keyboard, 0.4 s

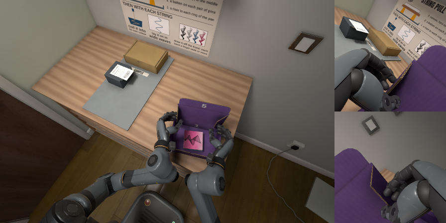R 186 634 228, -24 36 90, 97 2 25, 18, tips 16 31 123, 25 65 125, 6 67 124, -14 68 120. L 26 631 280, 71 36 61, 66 -1 -75, 22, tips 16 -28 122, 25 -69 126, 6 -65 124, -14 -67 120. Base. Camera 1636, -3 89 45, 100 3 0

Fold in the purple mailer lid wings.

R> d32 s9 q6 z11 thumb 0 -6 0 index 2 10 0 middle 0 2 0 ring 0 5 0 L> a30 w12 e7 z8 thumb 0 3 0 index 1 -7 -1 middle 0 -6 0 ring 0 -6 0
